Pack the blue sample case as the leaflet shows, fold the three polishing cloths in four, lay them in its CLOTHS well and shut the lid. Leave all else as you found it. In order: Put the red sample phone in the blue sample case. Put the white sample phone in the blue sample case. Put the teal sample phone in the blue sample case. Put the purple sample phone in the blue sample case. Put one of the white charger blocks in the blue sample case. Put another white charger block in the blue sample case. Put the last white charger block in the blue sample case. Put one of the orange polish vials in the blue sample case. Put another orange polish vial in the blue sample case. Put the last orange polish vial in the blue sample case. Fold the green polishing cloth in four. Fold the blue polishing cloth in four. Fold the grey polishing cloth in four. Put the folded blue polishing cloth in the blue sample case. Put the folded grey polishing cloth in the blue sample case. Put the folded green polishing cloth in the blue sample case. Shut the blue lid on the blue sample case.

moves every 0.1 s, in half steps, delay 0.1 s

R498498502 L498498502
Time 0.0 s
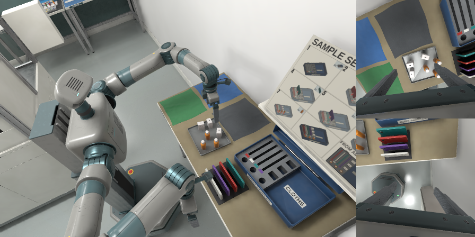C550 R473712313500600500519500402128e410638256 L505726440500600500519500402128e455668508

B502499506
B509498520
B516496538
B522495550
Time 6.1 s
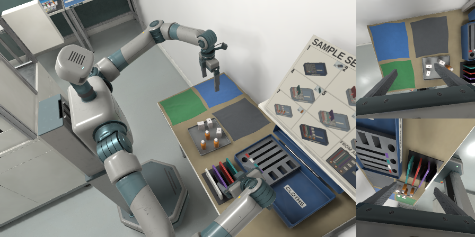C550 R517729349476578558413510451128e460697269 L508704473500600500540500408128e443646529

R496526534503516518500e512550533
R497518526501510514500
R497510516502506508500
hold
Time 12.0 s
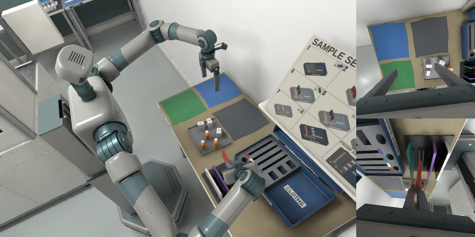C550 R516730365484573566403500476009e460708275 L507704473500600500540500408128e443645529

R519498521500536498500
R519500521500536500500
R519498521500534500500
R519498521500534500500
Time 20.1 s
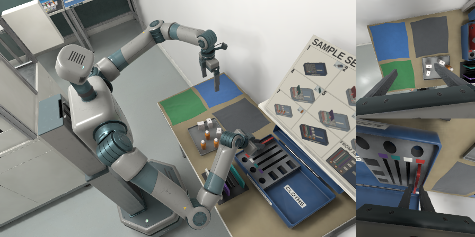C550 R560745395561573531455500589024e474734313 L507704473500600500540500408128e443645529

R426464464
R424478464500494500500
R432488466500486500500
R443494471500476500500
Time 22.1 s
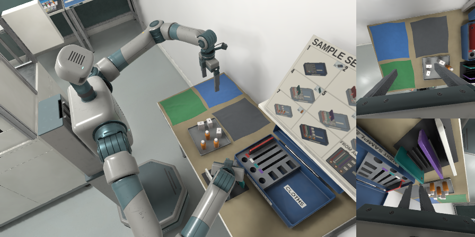C550 R520739371521573566405500530024e448702265 L507704473500600500540500408128e443646529

R455498472500464500500
R457498472500464500500
R457498470498464500500
R455498470498466502500
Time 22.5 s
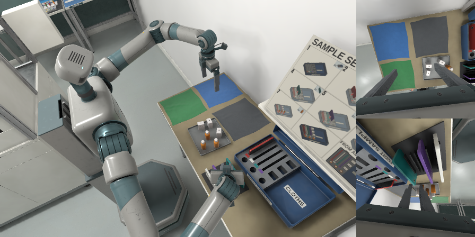C550 R513739366507572569400501509024e445700263 L507704473500600500540500408128e443646529

R455498470498466502500
R455498470500466500500
R455498470500466500500
R455498470500466500500
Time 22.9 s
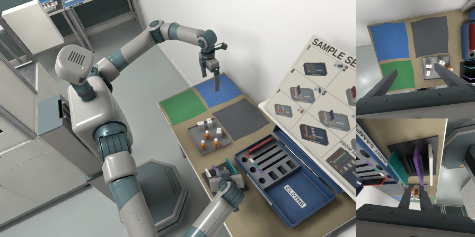C550 R506739360493573568401501489024e444699262 L507704473500600500540500408128e443646529

R455498470498466500500
R455500470498466502500
R459504472498466502500
R465526484500474500500
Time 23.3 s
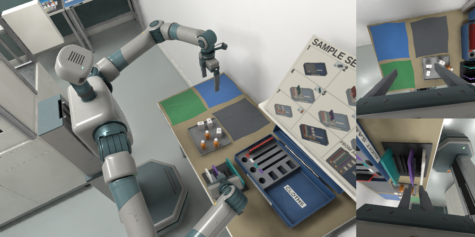C550 R499740355479573565405500470024e443698261 L507704473500600500540500408128e443646529

R474548497500484500500
R482564505500492500500
R490566505
R494556504
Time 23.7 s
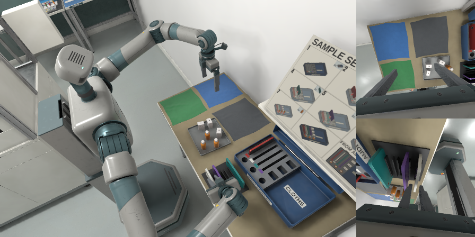C550 R495748354473573563408500460024e443700262 L507704473500600500540500408128e443646529

R496542502
R498522500
hold
hold
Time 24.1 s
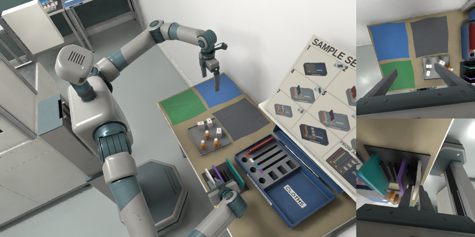C550 R495755354472573563408500460024e443704264 L507704473500600500540500408128e443645529

hold
R498498502500500500476
hold
hold
hold
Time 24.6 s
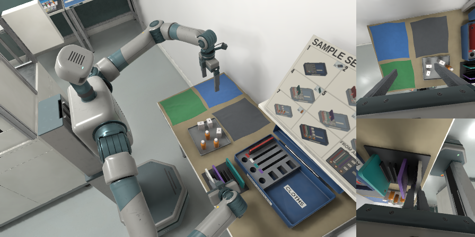C550 R495755354473573563408500460009e443704264 L507704473500600500540500408128e443646529

hold
hold
R496486500
R496474500
R498452500
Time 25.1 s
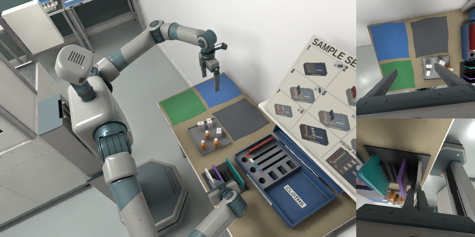C550 R495754354473573563408500460009e443704264 L508704473500600500540500408128e443646529

R498434500
R496414500
R496402502500500500500
R502404504500504500500
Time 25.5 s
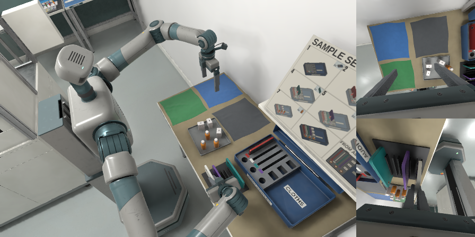C550 R495743354473573563408500460009e444699262 L507704473500600500540500408128e443645529

R508418506500508500500
R517446513502518500500
R527472519502528500500
R533488522502534500500
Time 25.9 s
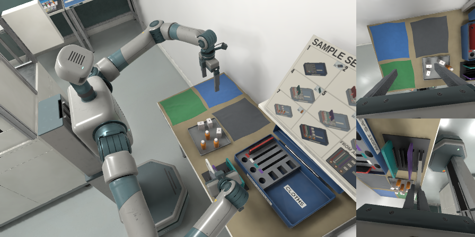C550 R498731356479573565405500469009e445694261 L507704473500600500540500408128e443646529

R537496524500536500500
R539496522500536500500
R539498522500536500500
R539498522500538498500
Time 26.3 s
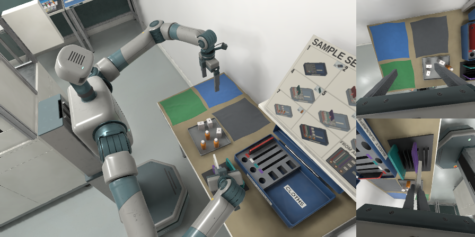C550 R504730359491573568401500487009e445695261 L507704473500600500540500408128e443645529

R537498522502538498500
R537498522502538498500
R539498522502536500500
R539498520500536500500
